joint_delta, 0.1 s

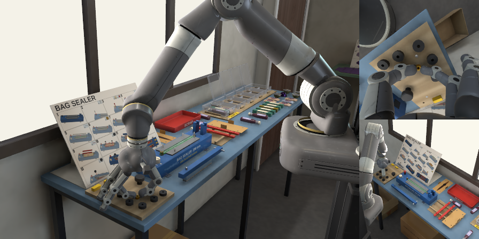R joints -13 44 9 103 -20 37 -17, 574 197 9, 2 2 -100, 80 60 3, 6, tips 0 -17 158, 30 107 170, 0 12 160, -30 108 170. Torso joints 770. Base. Camera 196 1032 595, 27 -90 -34, -96 -29 3

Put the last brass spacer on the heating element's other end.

R500500500500500500500494t500505497i500492505m500493497r500493504 B500500500
